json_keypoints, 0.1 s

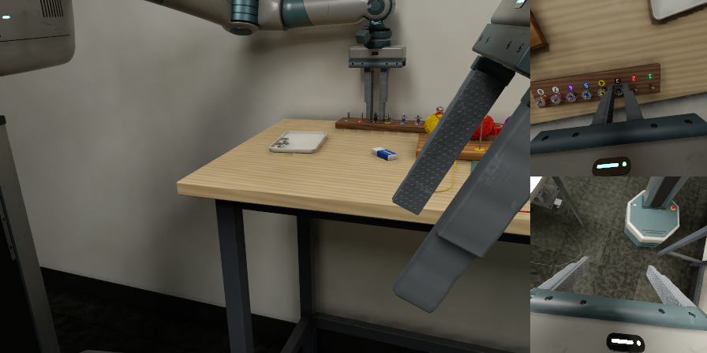R 639 -368 142, -47 2 -88, 8 100 -2, 128. L 659 520 33, 0 0 -100, -95 31 0, 20. Base. Camera 593 -671 289, -18 93 -33, 98 17 -6
{"right": {"points": [695.1, -370.6, 247.9, 632.8, -441.6, 143.3, 644.8, -294.2, 140.6]}, "left": {"points": [660.0, 519.8, 153.1, 640.7, 525.8, 33.2, 678.3, 513.6, 33.1]}, "base": [0.0, 0.0, 0.000]}

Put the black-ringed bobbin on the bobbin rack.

{"right": {"points": [695.1, -370.8, 247.8, 632.7, -441.8, 143.2, 644.7, -294.3, 140.6]}, "left": {"points": [659.7, 519.9, 152.8, 635.6, 527.5, 33.0, 682.8, 512.2, 32.7]}, "base": [-0.1, 0.2, 0.000]}
